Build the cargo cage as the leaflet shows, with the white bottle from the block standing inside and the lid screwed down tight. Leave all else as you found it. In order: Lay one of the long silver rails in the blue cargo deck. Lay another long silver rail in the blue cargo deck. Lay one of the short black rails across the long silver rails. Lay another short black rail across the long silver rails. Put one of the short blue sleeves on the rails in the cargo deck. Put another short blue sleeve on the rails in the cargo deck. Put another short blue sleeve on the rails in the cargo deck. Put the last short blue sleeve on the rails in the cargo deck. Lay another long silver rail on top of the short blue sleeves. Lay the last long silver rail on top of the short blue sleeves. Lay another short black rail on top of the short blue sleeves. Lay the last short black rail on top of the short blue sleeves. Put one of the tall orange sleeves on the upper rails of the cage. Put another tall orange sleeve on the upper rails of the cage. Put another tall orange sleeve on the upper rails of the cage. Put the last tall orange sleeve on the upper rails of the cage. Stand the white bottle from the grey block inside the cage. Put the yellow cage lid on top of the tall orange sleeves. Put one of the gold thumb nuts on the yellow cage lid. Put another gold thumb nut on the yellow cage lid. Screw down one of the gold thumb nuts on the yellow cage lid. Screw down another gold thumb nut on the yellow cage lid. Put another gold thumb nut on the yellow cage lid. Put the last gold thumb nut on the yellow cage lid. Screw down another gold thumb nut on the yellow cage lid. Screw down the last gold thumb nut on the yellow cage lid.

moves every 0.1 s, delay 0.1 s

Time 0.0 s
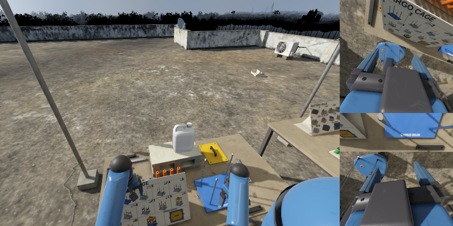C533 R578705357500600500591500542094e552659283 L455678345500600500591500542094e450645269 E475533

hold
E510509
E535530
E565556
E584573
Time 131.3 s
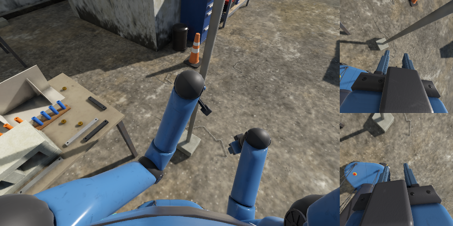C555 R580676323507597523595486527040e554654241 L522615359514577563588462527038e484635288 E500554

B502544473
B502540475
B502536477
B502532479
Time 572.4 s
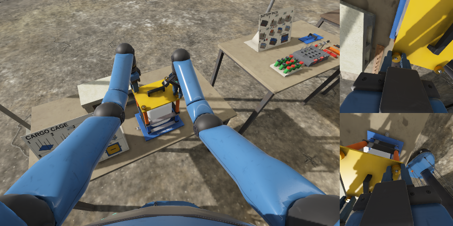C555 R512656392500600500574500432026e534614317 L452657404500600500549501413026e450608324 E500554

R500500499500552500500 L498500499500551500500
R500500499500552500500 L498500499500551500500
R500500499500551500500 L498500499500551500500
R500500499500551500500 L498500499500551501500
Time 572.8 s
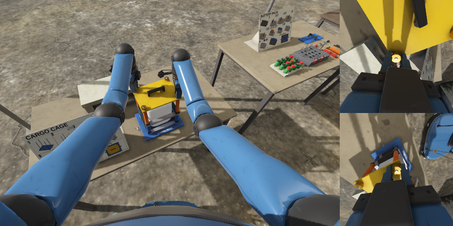C555 R512656392500600500504500400026e534614317 L452657404500600501473501404026e450608324 E500554

R500500499500551500500 L498500499500552500500
R500500499500551500500 L498500500500552500500
R500500499500548500515 L498500500500548500515
R500500499500531500510 L499500500501530500510
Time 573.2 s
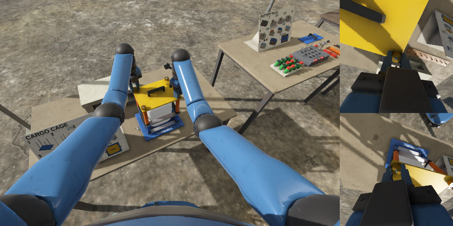C555 R512657392500600500433500426026e534615317 L452657404500600500413500451026e450608324 E500554

R500500499500512500500 L499500500501512500500
R500500499500503500500
L499500500500500500500
hold
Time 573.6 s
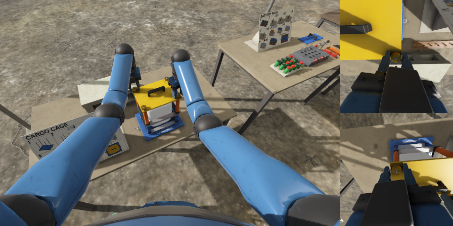C555 R513657392500600500414500448036e534615317 L452657404500600501403501477036e449608324 E500554

L500499500
hold
hold
R500499500500478500500 L500499500500478500500
R500499500500456500500 L500499500500456500500
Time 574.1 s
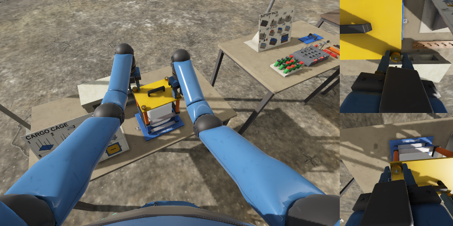C555 R513657392500600500415500448036e534615317 L452657404500600501403501477036e449608324 E500554

R500499499500449500500 L500500500500449500500
R500500499500449500500 L500500499500449500500
R500500500500449500500 L500500499500449500500
R500500500500449500500 L500499500500449500500
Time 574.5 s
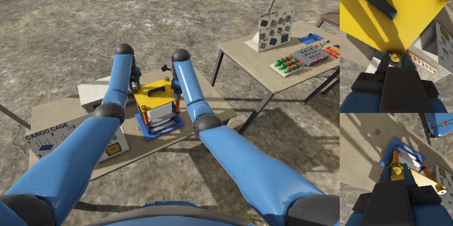C555 R513657392500600500470500405036e534615317 L452657404500600501442501419036e450608324 E500554

R500499499500448500500 L500500500500448500500
R500500499500448500500 L500500499500448500500
R500500500500449500500 L500500499499449500500
R500500500500449500500 L500499500499449500500
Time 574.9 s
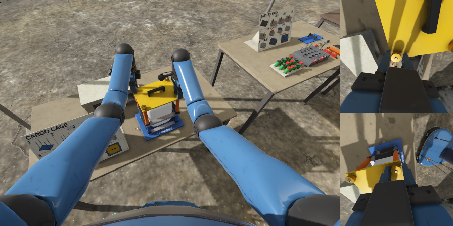C555 R512657392500600500546500411036e534615317 L452657404500600501517501401036e450608324 E500554

R500499500500448500500 L500499500500449500500
R500500499500448500500 L500499499500448500500
R500499499500449500500 L500500499500448500500
R500499499500449500500 L500499500500449500500
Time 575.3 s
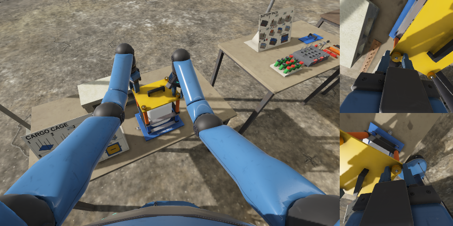C555 R512657392500600500595500470036e534614317 L452657404500600500581500442036e450608324 E500554

R500499500500449500500 L500499500500449500500
R500500500500449500500 L500499500500449500500
R500500500500448500500 L500500499500448500500
R500500500500448500500 L500500499500448500500
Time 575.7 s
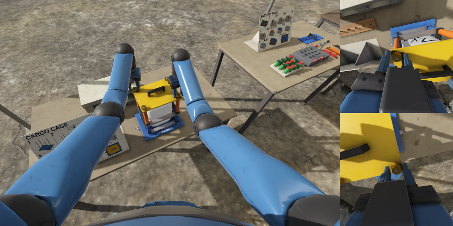C555 R512656392500600499589500546036e534614317 L452657404500600500599500516036e450607325 E500554

R500500500501449500500 L500500500500449500500
R500500499501449500500 L500499500500449500500
R500500499500448500500 L500499500500449500500
R500499500500448500500 L500500499500448500500
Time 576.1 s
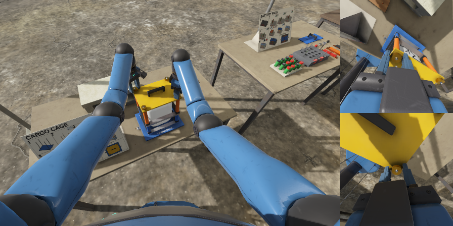C555 R512657392500600500530500595036e534615317 L452657404500600499558500581036e450607324 E500554

R500499500500449500500 L500500500500448500500
R500499500500453500500 L501500500500452500500
R500499500500471500500 L501499500500471500500
R500500499500490500500 L500499499500490500500
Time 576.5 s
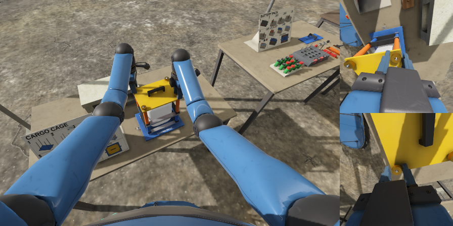C555 R512656392500600500456500590036e534614317 L452657404500600500485500599036e449607324 E500554

hold
R500500500500500500464 L500500500500500500464
hold
hold
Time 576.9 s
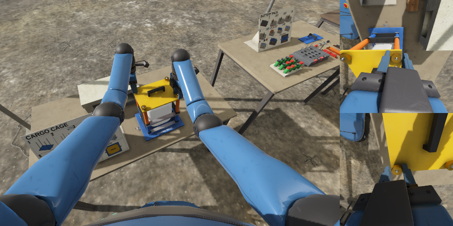C555 R512657392500600500448500585036e534614317 L452657404501600500476501597036e449607325 E500554

hold
hold
hold
R500499499501503500500 L500500499500504500500
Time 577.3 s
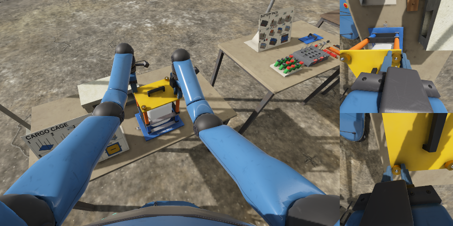C555 R512657392500600500448500585026e534614317 L452657404501600500476501597026e449607325 E500554

R500499499500522500500 L500500499500522500500
R500499499500541500500 L500500499500541500500
R500500499500549500500 L500500499500550500500
R500500499500551500500 L500500499500551500500
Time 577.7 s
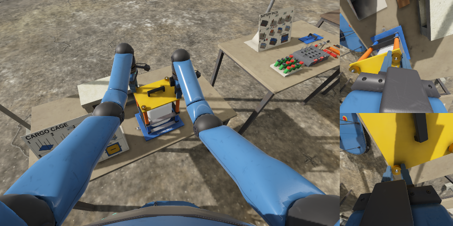C555 R512657392500600500487500599026e534615317 L452657404500600499518501598026e449607324 E500554

R501500499500552500500 L500500499500551500500
R501500499500551500500 L500500499500551500500
R501500499500551500500 L500500498500551499500
R500500499500551500500 L500500498500551499500
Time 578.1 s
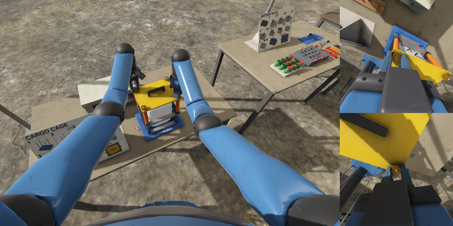C555 R512657392500600500561500580026e534615317 L452657404500600499582501557026e450607324 E500554

R500500499500552500500 L499500498500552500500
R500500499500552500500 L499500498500552500500
R500500499500551500500 L499500498500551500500
R500500499500551500500 L499500498500551500500
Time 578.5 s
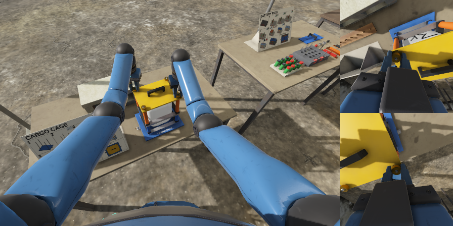C555 R512657392500600500599500513026e534614317 L452657404500600500598500482026e450607324 E500554

R500500499500551500500 L499500498500551500500
R500500499500551500500 L499500498500551500500
R500500499500551500500 L498500498500551500500
R500500499500551500500 L498500498500551501500
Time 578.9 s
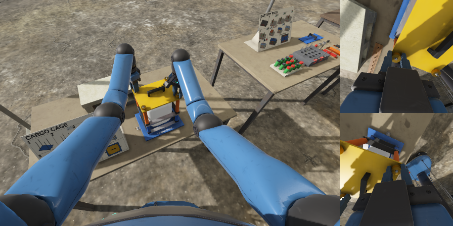C555 R512657392500600500585500448026e534614317 L452657404500600500565500424026e450608324 E500554

R500500499500551500500 L498500499500551501500
R500500499500552500500 L498500499500551501500
R500500499500552500500 L498500499500551500500
R500500499500551500500 L498500499500551500500
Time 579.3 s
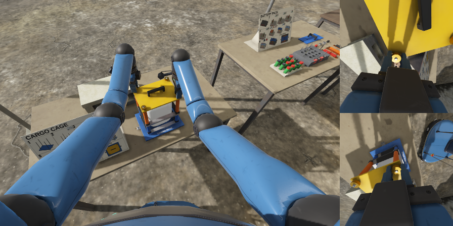C555 R512657392500600500514500401026e534614317 L452657404500600501483501401026e450608324 E500554

R500500499500551500500 L498500499500551501500
R500500499500551500500 L498500500500551501500
R500500499500551500500 L498500500500551500500
R499500499500548500514 L498500500500548500514
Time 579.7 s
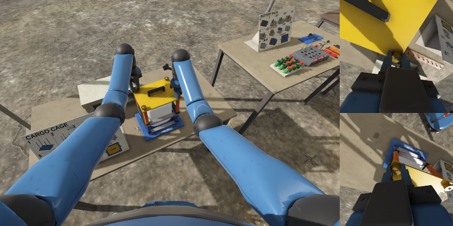C555 R513657392500600500440500420026e534614317 L452657404500600500418500442026e450608324 E500554

R499500499500531500510 L498500500500531500510
R500500499500512500500 L498500500500512500500
hold
hold
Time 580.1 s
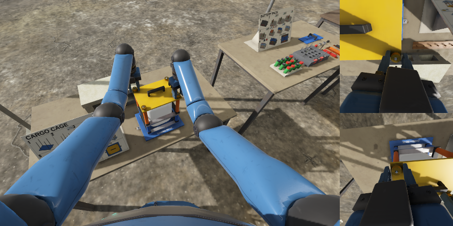C555 R513657392500600500415500448037e534615317 L452657404500600500403500477034e449608324 E500554

hold
L501499500
R500499500
hold
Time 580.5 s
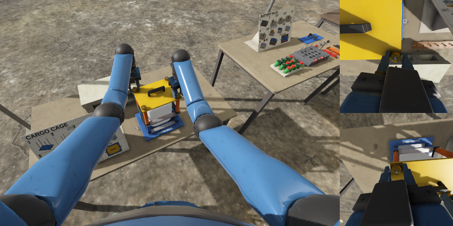C555 R513657392500600500415500448036e534615317 L452657404500600500403500477036e449608324 E500554

hold
R499499500500479500500 L500500499501478500500
R500499500500457500500 L500500499501457500500
R500500500500449500500 L500500500500450500500
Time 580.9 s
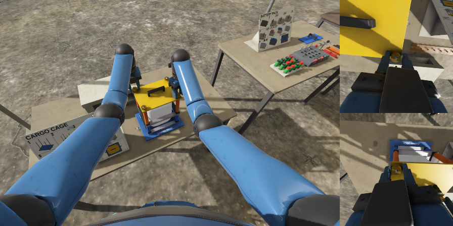C555 R512657392500600500429500430036e534614317 L452657404500600501411501455036e450608324 E500554

R500500499500449500500 L500499500499449500500
R500500499500449500500 L500499500500448500500
R500500500500448500500 L500499500500448500500
R500499500500448500500 L500500499500449500500
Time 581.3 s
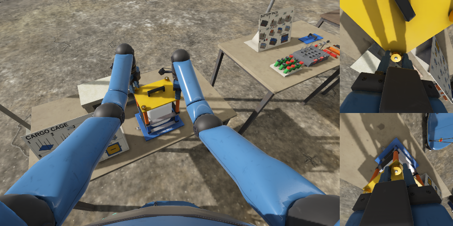C555 R512657392500600500489500401036e534615317 L452657404500600501459501409036e450608324 E500554

R500499500500449500500 L499500499500449500500
R500500499500449500500 L500500499500448500500
R500500499500448500500 L500499500500448500500
R500500500500448500500 L500499500500449500500
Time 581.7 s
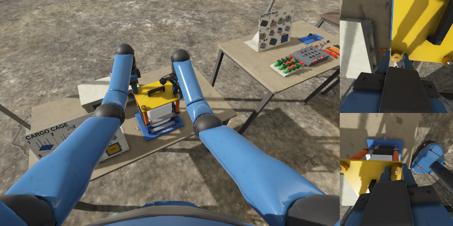C555 R512657392500600500570500428036e534615317 L452657404499600500545501410036e450608324 E500554

R500499500500449500500 L500499500500449500500
R500499500500449500500 L500500499500449500500
R500500500500449500500 L500500499500449500500
R500500499500448500500 L500500499499448500500
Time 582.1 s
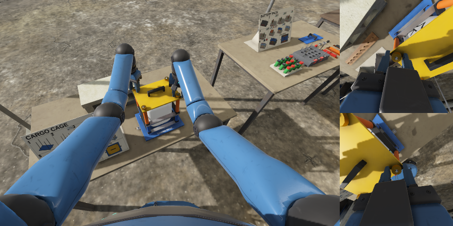C555 R512657392500600500600500499036e534615317 L452657404499600500595501468036e450608324 E500554

R500499499500448500500 L500499500500448500500
R500499500500449500500 L500499500500449500500
R500499500500449500500 L500500500500449500500
R501500500500448500500 L500499500500448500500
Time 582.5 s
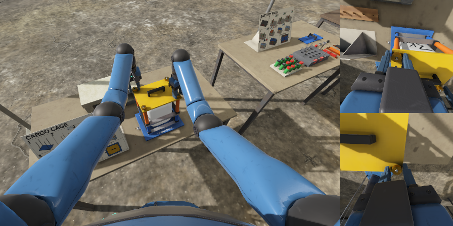C555 R512657392500600500572500570036e534615317 L452657404500600499590501544036e450607325 E500554

R500500500500449499500 L500499499500448500500
R500500500500449499500 L500500500500449500500
R500499499500448500500 L500500500500449500500
R500499499500449500500 L500499500500449500500
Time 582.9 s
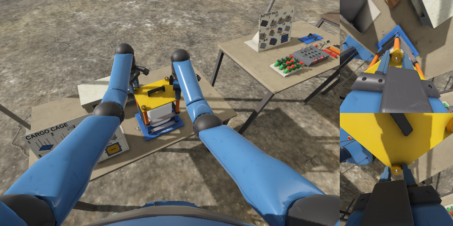C555 R512657392500600500501500600036e534614317 L452657404500600499532501595036e449607325 E500554

R500500500500452500500 L501500499500452500500
R500500500500470500500 L501500499500470500500
hold
L500499500
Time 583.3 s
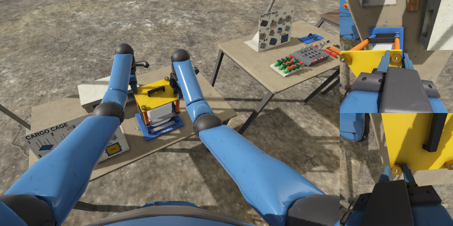C555 R512657392500600500448500585036e534614317 L452657404501600499477501597036e449607324 E500554

R500500499500500500464 L500499500501500500464
hold
hold
hold
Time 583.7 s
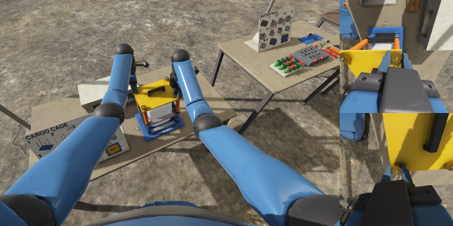C555 R512657392500600500448500585026e534615317 L452657404501600500477500597027e449608324 E500554

hold
hold
R500499499500504500500 L500500499499504500500
R500499499500522500500 L500500499499522500500
R500499499500541500500 L500500499500541500500
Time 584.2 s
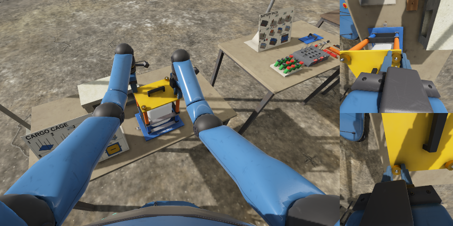C555 R512657392500600500450500586026e534615317 L452657404501600500479500598026e449608324 E500554

R500499499500550500500 L500500499500549500500
R500499499500551500500 L500500499500551500500
R500499499500551500500 L500500499500552500500
R501499499500551500500 L500500498500551500500
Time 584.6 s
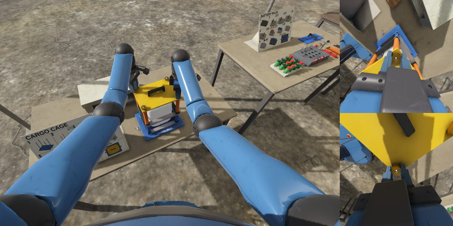C555 R512657392500600500516500599026e534614317 L452657404501600500546500589026e449607324 E500554

R501499499500552500500 L500500498500551500500
R500499499500551500500 L500500498500551500500
R500499499500551500500 L499500498500551500500
R500499499500551500500 L499500498500551500500
